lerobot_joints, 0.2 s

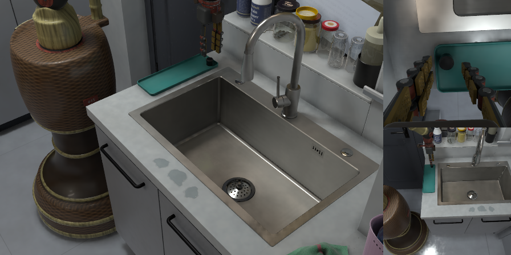R joints -49 15 33 90 0 42 49, 399 422 874, -1 0 -100, -1 -100 0, 46. Torso joints 165. Base. Camera 1548 -553 1793, -60 46 -65, 62 78 -2
{"j1.pos": -48.7, "j2.pos": 14.5, "j3.pos": 33.0, "j4.pos": 90.3, "j5.pos": 0.3, "j6.pos": 42.5, "j7.pos": 49.3, "grip.pos": 35, "t1.pos": 165.0, "forward.pos": 0.0, "left.pos": 0.0, "turn_left.pos": 0.0}

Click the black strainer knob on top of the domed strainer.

{"j1.pos": -48.7, "j2.pos": 15.0, "j3.pos": 33.2, "j4.pos": 90.1, "j5.pos": 0.3, "j6.pos": 42.0, "j7.pos": 49.3, "grip.pos": 32, "t1.pos": 165.0, "forward.pos": 0.1, "left.pos": 0.1, "turn_left.pos": 0.0}
